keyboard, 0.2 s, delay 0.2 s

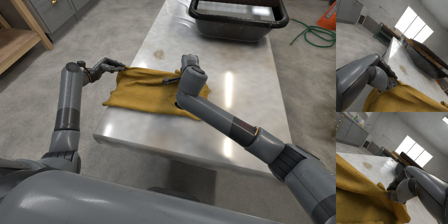R 76 469 517, 3 90 44, 8 -44 89, 0, tips 14 37 124, 24 51 125, 6 52 126, -13 48 121. L -219 500 581, 95 28 15, 17 -5 -98, 0, tips 16 -36 124, 24 -48 124, 6 -48 125, -13 -47 121. Base. Head 12 57. Camera 1277, 0 84 54, 100 0 0

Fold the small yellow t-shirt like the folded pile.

R> a1 f2 s7 i3 e1 L> s4 i5 e1 l1
